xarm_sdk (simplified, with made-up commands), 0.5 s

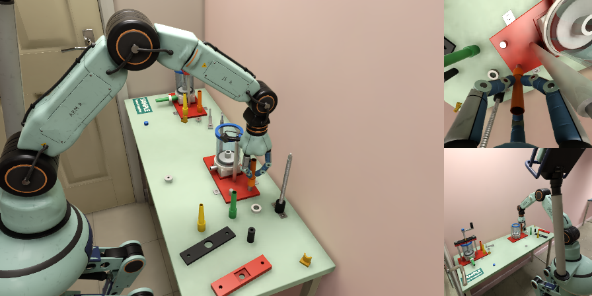R 535 -41 89, 0 -2 -100, 87 49 -1, 11, tips 0 -13 146, 12 7 146, -12 7 146. Base. Camera 158 -691 741, 31 73 -60, 93 -36 3
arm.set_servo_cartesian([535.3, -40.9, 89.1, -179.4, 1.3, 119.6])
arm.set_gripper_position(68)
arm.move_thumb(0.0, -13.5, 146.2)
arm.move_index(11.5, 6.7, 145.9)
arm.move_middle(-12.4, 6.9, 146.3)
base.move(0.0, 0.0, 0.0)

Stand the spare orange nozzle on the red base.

arm.set_servo_cartesian([533.8, -39.1, 86.9, -179.8, 0.9, 119.5])
arm.set_gripper_position(0)
arm.move_thumb(0.0, -0.9, 140.2)
arm.move_index(-3.9, -1.5, 137.1)
arm.move_middle(3.6, -3.1, 136.3)
base.move(0.2, 0.0, 0.0)
